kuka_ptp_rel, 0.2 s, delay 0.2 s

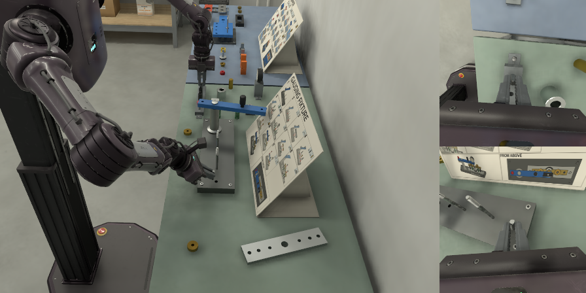R joints 66 48 -124 110 11 -36 -87, 445 -85 930, 59 37 -72, 37 -91 -16, 9. L joints 82 73 -124 79 -49 5 9, 392 515 905, -1 0 -100, 100 -1 -1, 8. Torso joints 903. Base. Camera 464 -946 1754, 1 77 -64, 100 1 3

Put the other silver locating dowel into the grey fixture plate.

R: PTP_REL {A1 0.38, A2 -0.68, A3 -0.77, A4 -0.30, A5 0.87, A6 -0.65, A7 -2.91}
R: GRIP(0.2)
L: GRIP(0.0)
